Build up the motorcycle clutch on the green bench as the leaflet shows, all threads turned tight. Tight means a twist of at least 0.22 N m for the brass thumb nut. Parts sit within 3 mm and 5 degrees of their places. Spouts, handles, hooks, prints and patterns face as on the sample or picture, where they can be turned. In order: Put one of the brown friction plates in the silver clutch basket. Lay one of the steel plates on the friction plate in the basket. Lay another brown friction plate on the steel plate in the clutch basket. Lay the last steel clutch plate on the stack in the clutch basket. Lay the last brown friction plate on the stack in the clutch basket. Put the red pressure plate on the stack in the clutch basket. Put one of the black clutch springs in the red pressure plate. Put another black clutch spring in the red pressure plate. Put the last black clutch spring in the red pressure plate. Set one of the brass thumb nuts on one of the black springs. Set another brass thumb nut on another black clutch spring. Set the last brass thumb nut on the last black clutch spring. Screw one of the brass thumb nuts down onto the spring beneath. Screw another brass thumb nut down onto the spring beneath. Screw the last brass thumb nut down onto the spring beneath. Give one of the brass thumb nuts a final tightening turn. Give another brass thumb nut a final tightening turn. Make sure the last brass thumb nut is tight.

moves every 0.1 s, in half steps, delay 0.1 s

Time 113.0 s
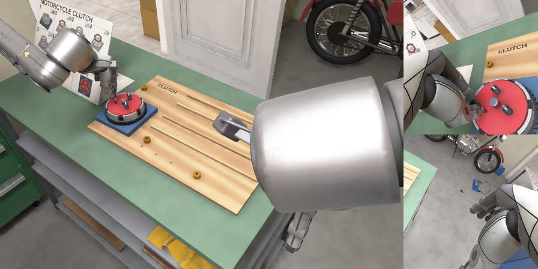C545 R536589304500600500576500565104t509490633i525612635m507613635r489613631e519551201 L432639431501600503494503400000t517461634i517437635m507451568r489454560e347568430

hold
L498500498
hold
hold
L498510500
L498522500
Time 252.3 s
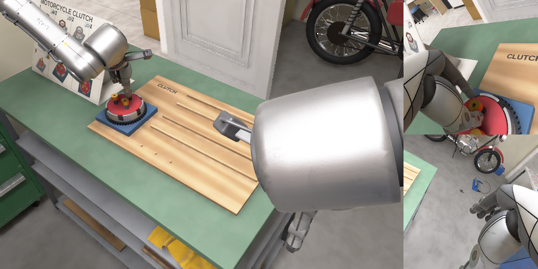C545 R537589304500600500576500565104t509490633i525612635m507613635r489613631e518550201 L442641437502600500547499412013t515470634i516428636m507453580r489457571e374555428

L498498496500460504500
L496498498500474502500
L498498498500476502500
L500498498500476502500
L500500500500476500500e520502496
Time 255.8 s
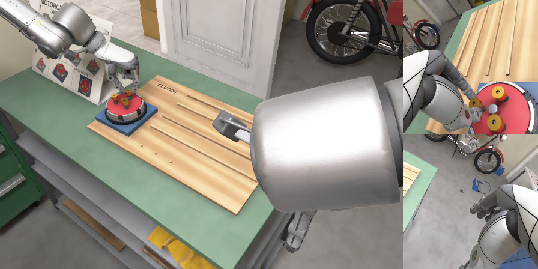C545 R537589304500600500576500565104t509490633i525612635m507613635r489613631e518550201 L442641437500600500400500500005t516464634i517435636m507451568r488454560e352534421

L498500500500520500500e484536514
L496500500500522502500
L496500502500534502500
L496500502500552502500
L496500500498566500500
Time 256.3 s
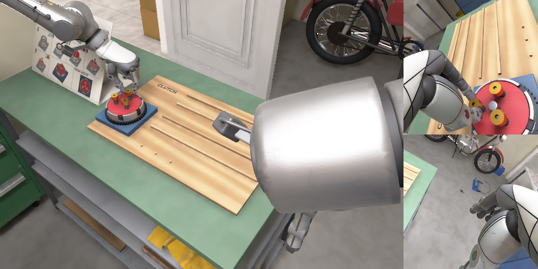C545 R537589304500600500576500565104t509490633i525612635m507613635r489613631e518550201 L442641437500600501403500525005t516464634i517435636m507451568r488454560e347547425

L498500500498578500500
L498500500498594502500
L498498500498586502500t501491497i502510497e570542517
L498498500498554500500t500501500i500501500
L498498500500500500500i500499500
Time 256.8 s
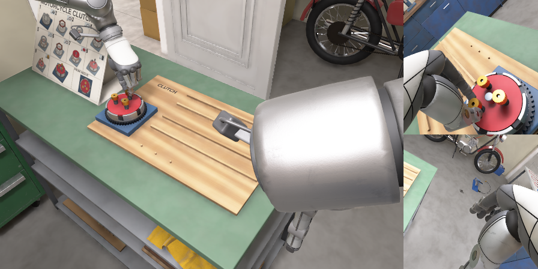C545 R537589304500600500576500565104t509490633i525612635m507613635r489613631e518550201 L442641437500600500444500583005t516464634i517435636m507451568r488454560e357558430

L496500502500440502500t500501500e462478491
L496500502500410502500i500499500
L496498502500410500500t500501500
L498500502502416498500t499504500i499497499e470446479
L498500500502432498500i499497499
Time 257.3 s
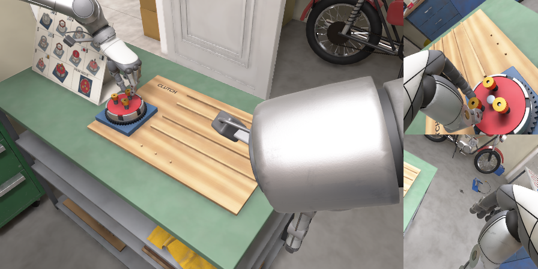C545 R536589304500600500576500565104t509490633i525612635m507613635r489613631e518551201 L442641437499600500407499538009t516466634i517432636m507451568r488454560e346548426

L498496498500450498500t500502500i499497499
L498496498500460498500t500501500i500498500m500501503r500501503e510462488
L498498498500464498500m500501505r500501506
L498500494500464500500m500501509r500501507
L498500496500458500500i500501500r501501506
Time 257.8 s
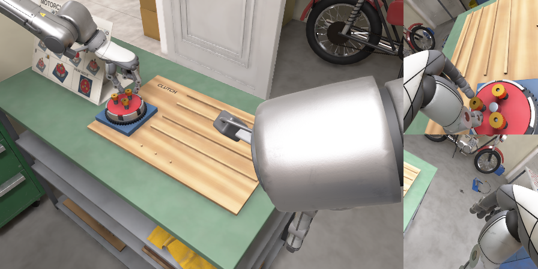C545 R537589304500600500576500565104t509490633i525612635m507613635r489613631e518550201 L442641437499600499400499495013t515469634i516428635m507453571r488455564e344542423

L496500500502440498500r501501505
L498498502502424498500m500500502r501501504
L500496500502410498500m500500502
L502496498500400498500m500500502e548518515
L500498498500392498500m500500502
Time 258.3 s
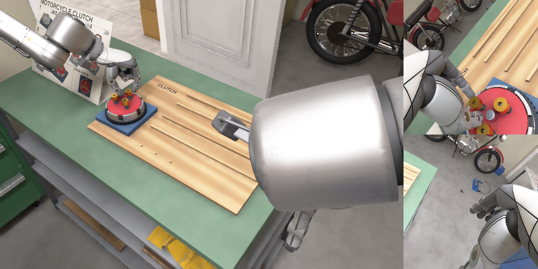C545 R536589304500600500576500565104t509490633i525612635m507613635r489613631e518550201 L442641437499600499425499434013t515469634i516429635m507453578r490456571e343554427

L500498498502390500500m500500502
L500498498502392502500e610500512
L500498498500392502500
L500498498500390504500e616496498
L498500496500390504500
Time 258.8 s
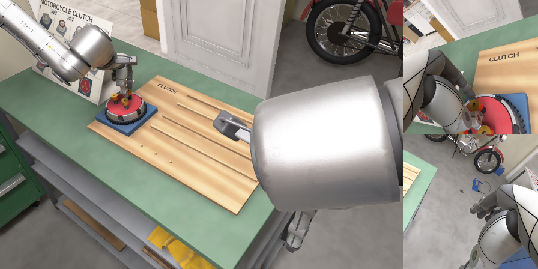C545 R537589304500600500576500565104t509490633i525612635m507613635r489613631e519550201 L442641437502600499516499401013t515470634i516429635m507453580r490456571e367554429

L500496494500410504500
L498498496500444504500
L498498498500468504500
L498498498500474502500
L498498498500476500500e526498494
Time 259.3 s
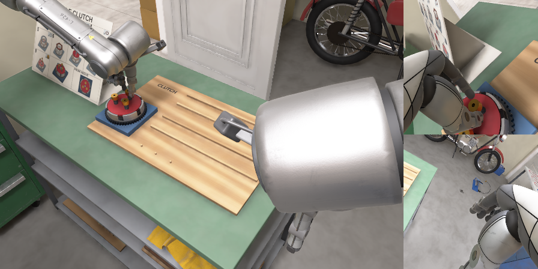C545 R537589304500600500576500565104t509490633i525612635m507613635r489613631e518550201 L442641437500600500570500428013t515470634i516429635m507453580r490456571e380555428

L498500498498476500500
L498498498498476500500
L500500496498478502500e526492492
L502504492498478502500e561432465
L500498498500480500500t500497500i500502500e577394443
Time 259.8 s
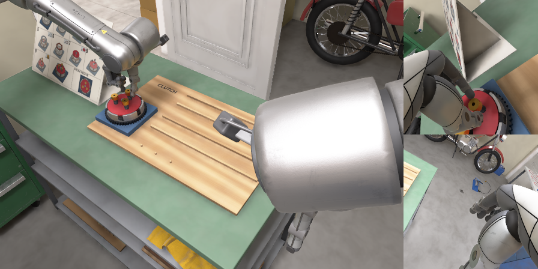C545 R537589304500600500576500565104t509490633i525612635m507613635r489613631e518551201 L442642436500600499584500446013t515470634i516429635m507453580r490456571e387549424

L498490504502484498500t501496500i500504500e563412447
L496492504502490500500e539454467
Lt500496500i500504500e520488486
L496498502i500505500
Lt500501500
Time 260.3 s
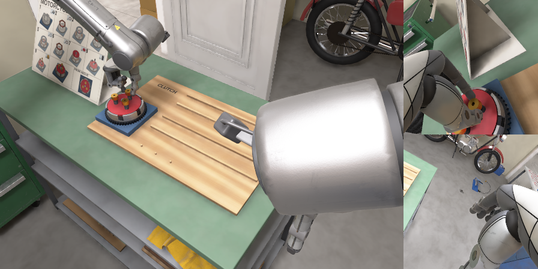C545 R537589304500600500576500565104t509490633i525612635m507613635r489613631e518551201 L442641437500600500589500455007t516466634i517433635m507453580r490456571e396536416

Lt500497499
L498500500500524500500t501489497i502509497m500500498r500500498
L496500500500568500500t502481494i503516494m500500496r500500497e456506519
L496500500500598500500t502479493i503518492e415530540
L496500500500606498500t502479493i503518493m500500497r500500497e393546546
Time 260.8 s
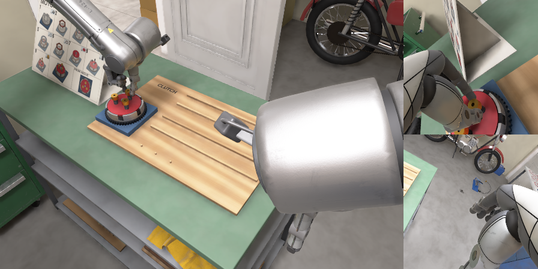C545 R537589304500600500576500566104t509490633i525612635m507613635r489613631e518550201 L442641437499600500570501428005t516465634i517435635m507453577r490456569e386538420

L496500502500608498500t502480493i503518493m500500497r500500497
L498498500500608498500t502480494m500500497r500500497e385534526
L498498500500608498500t502480494m500500497r500500497
L496500502498608498500t502480493m500500497r500499497
L496500500498608498500t502479493m500500497r500499497
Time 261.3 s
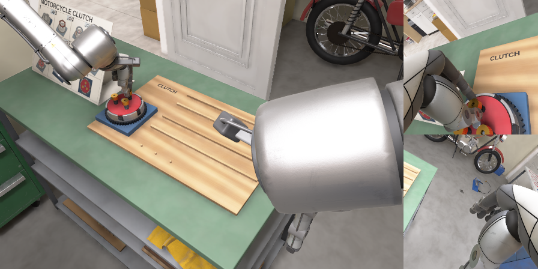C545 R537589304500600500576500565104t509490633i525612635m507613635r489613631e518551201 L442641437499600500477500403005t516465634i517435635m507453573r490456564e357546426

L496500500500610498500t502480493m500500497r500499497
L496500502500608498500t502480493m500500497r499499498e424514491
L496500502498602498500t502480493m500499497e450504491
L496500502498588498500t502481493r499499499
L498498502498560496500t502481494r500499499
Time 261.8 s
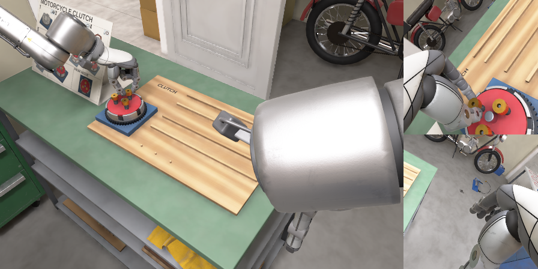C545 R536589304500600500576500565104t509490633i525612635m507613635r489613631e518551201 L442641437499600500407499464004t516464634i517435635m507452568r489454561e341547424

L498498502498536498500t502482494
L498500500498528500500t502481494i503519493
L498500498500526500500t502481494e550452491
L498500500500526500500t502481494e562446487
L500500504502524500500t502481494
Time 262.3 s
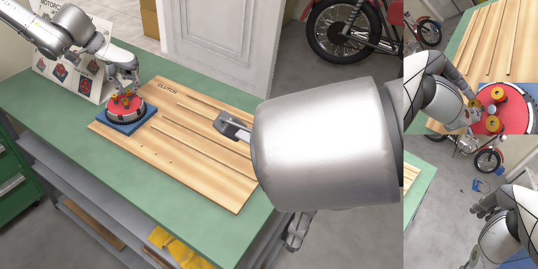C545 R537589304500600500576500565104t509490633i525612635m507613635r489613631e519550201 L442641437500600500400500497005t516464634i517434635m507452568r489453560e351535422

L500498502502524500500t502481494
L496500502500530502500t502480493
L496500502500548502500t502480493
L498500502500564502500t502481493
L498498500498576500500t502481493e524562522
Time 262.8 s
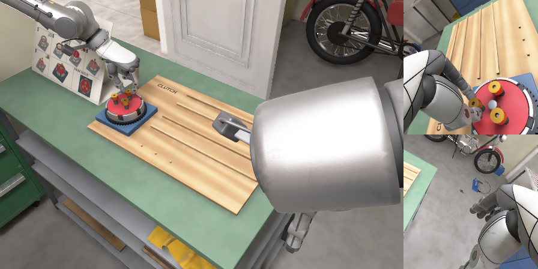C545 R536589304500600500576500565104t509490633i525612635m507613635r489613631e518550201 L442641437500600501405499531005t516464634i517434635m507452568r489453560e347549426

L498498500498590500500t502481494
L498498500498594500500t501487496i502514496e568548519
L498498500498566500500t500496499i500504499
L498498500500524500500t500501500i500499500
L498500500500464502500
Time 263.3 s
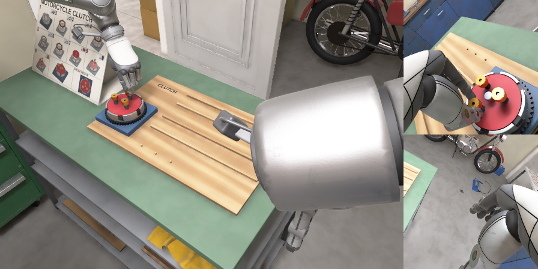C545 R537589304500600500576500566104t509490633i525612635m507613635r489613631e518550201 L442641437501600500445501583006t516465634i517434636m507452568r489453560e357558429

L496500502500418502500e448466487
L496498502502408500500t500501500i500499500
L496498502502414500500t500503500i500497500
L498498500500426498500e486444480
L500498498500448498500
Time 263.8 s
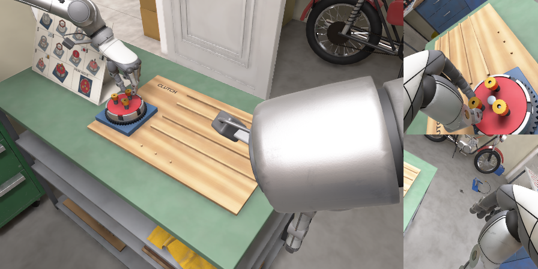C545 R536589304500600500576500565104t509490633i525612635m507613635r489613631e518550201 L442641437499600500405499530010t516467634i517430636m507452568r489453560e346546425

L498498498502462498500t500502500m500501505r500502504
L498498500502468500500m500502508r500501506e520458486
L498496498502470500500m500502508r500501506
L498500496500472500500m500502504r500501506
L496500496500470498500m499500502r500501505
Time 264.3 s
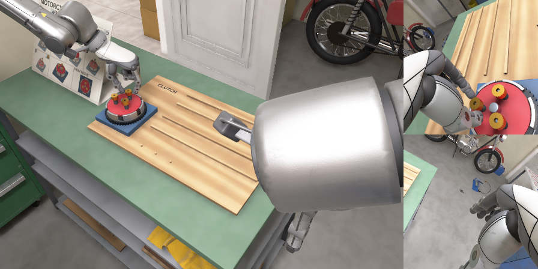C545 R537589304500600500576500566104t509490633i525612635m507613635r489613631e518551201 L442641437499600500400499496012t515469634i517429636m507454575r489455566e346540423

L496500500500460498500m499500502r500501504
L496498500500436498500m500500502
L500496500500416498500m500500502e496542512
L500496500502404498500m500499502
L502498498502396498500
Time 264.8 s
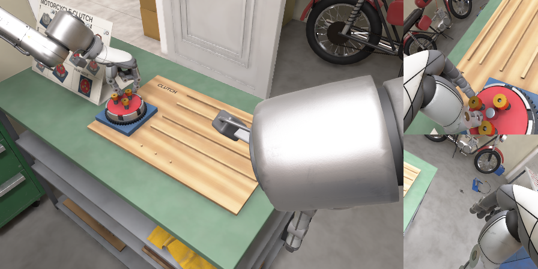C545 R536589304500600500576500565104t509490633i525612635m507613635r489613631e518550201 L442641437500600499418499443011t515469634i517429636m507455578r489456571e341552426

L500500498502390500500e586504518
L500500498500390502500m500499501r500500501
L500498498500392502500e616494506
L498498498500392502500
L498496496502392504500
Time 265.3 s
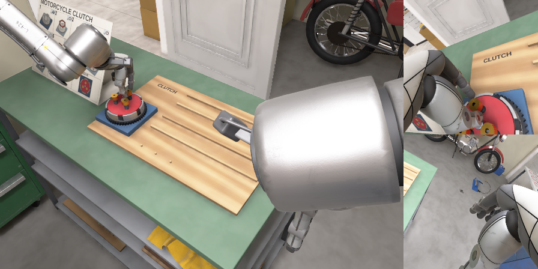C545 R537589304500600500576500565104t509490633i525612635m507613635r489613631e519550201 L442641437502600499504499400012t515469634i517429636m507453580r489456572e365553428

L500498496500394504500e602500492
L500498496500420504500
L500498496500452504500
L498498498500470502500
L498498498500474500500
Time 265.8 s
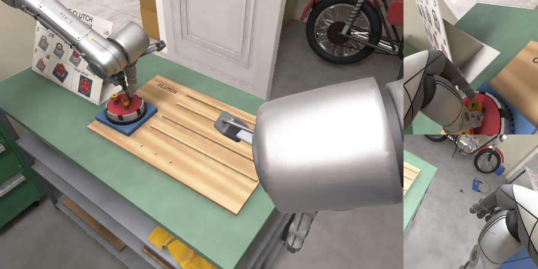C545 R537589304500600500576500565104t509490633i525612635m507613635r489613631e518550201 L442641437500600500569500428013t515470634i517429636m507453580r489456572e380553427

L498498498498474500500
L498500498498474500500
L500504494498474502500e540478485
L500502496500474502500t500499500i499502500e571416455
L500494500500480500500t501495500i500505500e575402443
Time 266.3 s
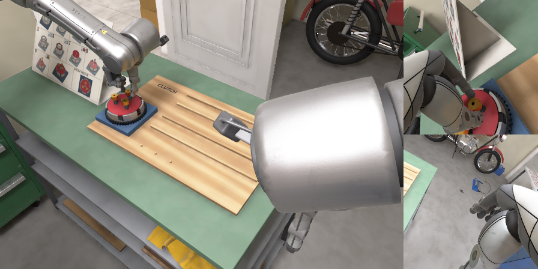C545 R536589304500600500576500565104t509490633i525612635m507613635r489613631e518550201 L442642436500600499585500447013t515470634i517429636m507453580r489456572e389546423

L498488504502486500500i500506500e555432453
Lt501496500i501506500e530470475
L496498502500498500500t501496500i500501499
Lt500496499i501506498r500500499
Lt501489496i502512496m500500498r500500497
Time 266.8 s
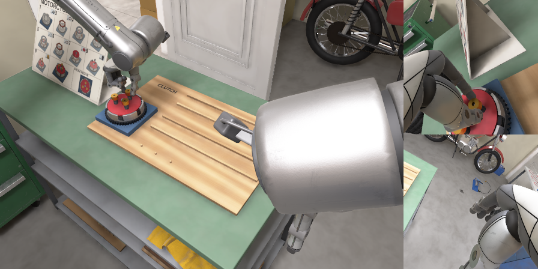C545 R537589304500600500576500565104t509490633i525612635m507613635r489613631e518550201 L442641437500600500589500454007t516466635i517433636m507453580r489456572e396536416

L498498500500506500500t502481494i503519494m500500496
L498498500500540500500t502480493i503519493r500500497
L496498500500582500500t502480493m500500497r500500497e437516529
L496500500500604500500t502480493i503519493m500500497r500500497e399548550
L496498502500606498500t502481493m500500497r500500497
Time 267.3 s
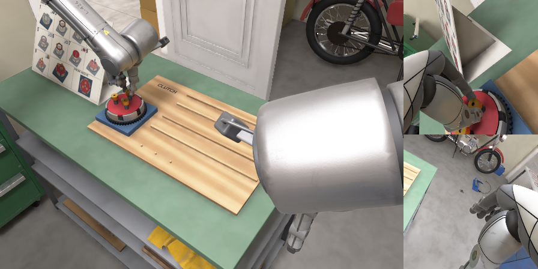C545 R537589304500600500576500566104t509490633i525612635m507613635r489613631e518550201 L442641437499600500564501423004t516464634i517435635m507453576r489456567e384540422

L496498502500606498500t502481493m500500497r500499497e389534530
L498498500500608498500t502481493m500500497r500499497
L498498500498608498500t502480493m500500497r500499497
L496498502498608498500t502480493m500500497r500499497
L496498500498610498500t502480493m500500497e390530498
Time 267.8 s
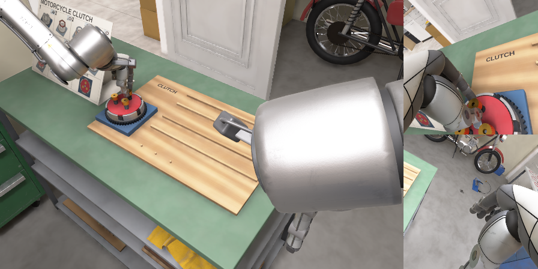C545 R537589304500600500576500566104t509490633i525612635m507613635r489613631e518551201 L442641437499600500469499405005t516465634i517435635m507452571r489455562e355546426

L496498500500608496500t502480493m500499497r500499498
L496498502498604496500t502481494r500499499
L496500500498600498500t502481494e470488489
L498498500498576498500t502481494
L498498502498546498500t502482494
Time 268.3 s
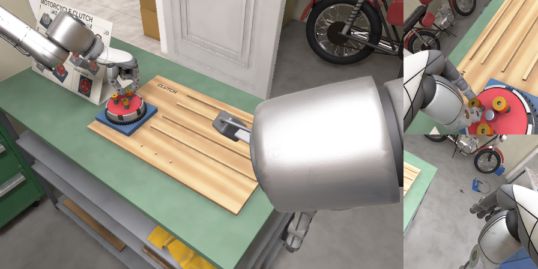C545 R537589304500600500576500565104t509490633i525612635m507613635r489613631e518551201 L442641437499600500405499470005t516464634i517435636m507451568r489454560e341546424

L498498500500528498500t502482494
L498498500500524500500t502482494
L498500500498524500500t502482494e550452491
L498500500500524502500t502482494e562446487
L500500502502522502500t502482494
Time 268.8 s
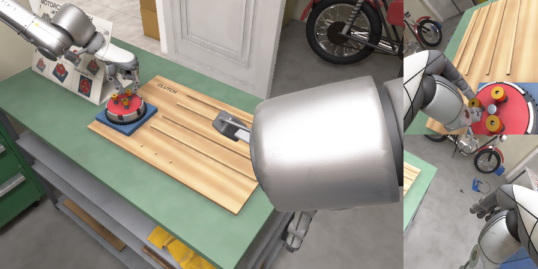C545 R537589304500600500576500565104t509490633i525612635m507613635r489613631e518551201 L442641437500600499400500497005t516464634i517435636m507451568r489453560e350536422

L498498500502522500500t502482494
L496498500500524500500t501481494
L496500502500536502500t502481493
L496500500500556502500t502481494
L498498500500568502500t501481494e514562522
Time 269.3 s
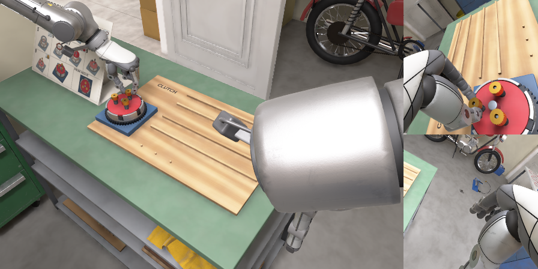C545 R536589304500600500576500565104t509490633i525612635m507613635r489613631e518551201 L442641437500600501403500525005t516464634i517435636m507451568r489453560e346547425

L498498500498582500500t501482494
L498498500498596500500t501483494e564550521
L498498500498582500500t501492497i502509497
L498498500498550502500t500501500i500501500
L496498500500494502500i500499500
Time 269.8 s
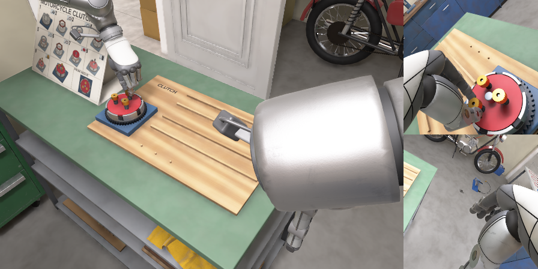C545 R537589304500600500576500565104t509490633i525612635m507613635r489613631e518550201 L442641437501600500444501583006t516464634i517434636m507451568r489453560e357558430

L496498500502436502500e458476491
L496498500502410502500t500501500i500499500
L496498502500410500500i500499500e456454481
L498500502500416498500t499504500i499497500
L498498500500436498500i499497499
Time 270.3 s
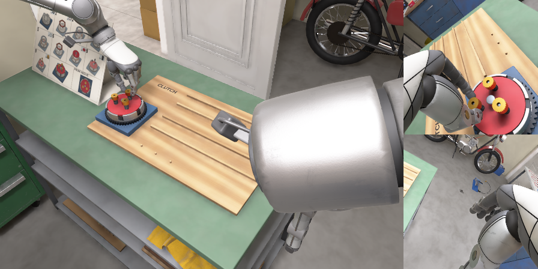C545 R536589304500600500576500565104t509490633i525612635m507613635r489613631e518551201 L442641437499600500407499536009t516466634i517431636m507451568r489453560e347547425

L498496496502458498500i499497499e512448484
L498498500502468498500i500499500m500502504r500502505
L498498500502470498500m500501504e518464488
L498498496500472500500m500501508r500501506
L498500492498472500500r500501506
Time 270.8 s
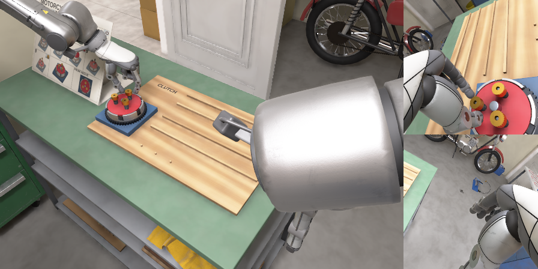C545 R537589304500600500576500565104t509490633i525612635m507613635r489613631e519551201 L442641437499600500400499499013t515470634i516428636m507453571r489455565e348538422

L498500498500470498500r500501506
L496500502502454498500m499500502
L498498500500428500500m499500502e478552512
L500496500500408498500m500500502
L502496500502396498500m500500502e540518515
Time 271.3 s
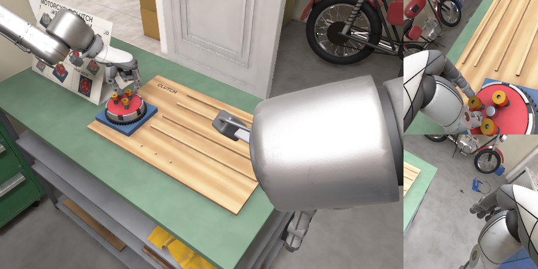C545 R536589304500600500576500565104t509490633i525612635m507613635r489613631e518550201 L442642437499600499412499453013t515470634i516428636m507453577r489456571e340552425

L500498500502392498500m500500503
L500498498502392500500
L500498496500390502500e608498512
L500498496500390502500
L500498498502390502500e618494498
